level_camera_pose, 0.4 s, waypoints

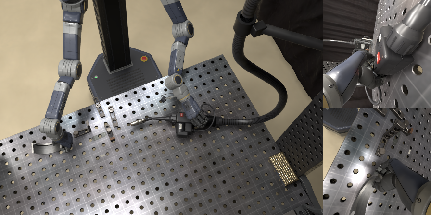R -444 1788 602, -51 84 -15, 83 53 17, 16, tips 15 31 125, 21 64 125, 4 62 126, -13 64 122, -27 66 110. L 237 1784 732, 66 74 -11, -9 23 97, 50, tips 15 -15 124, 21 -80 125, 4 -80 126, -14 -74 121, -28 -74 110. Camera 2668, 2 91 41, 100 -3 0
R389947400449584485583553517016t500500500i500500500m500500500r500500500l500500500 L559946433566574489491523597050t500500500i500500500m500500500r500500500l500500500

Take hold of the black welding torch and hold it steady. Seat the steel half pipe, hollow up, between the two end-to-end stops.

R389947400449584485583553517002t500508500i500492500m500494500r500492500l500490500 L559946433566574489490523597034t503474494i499517497m500511498r500502500
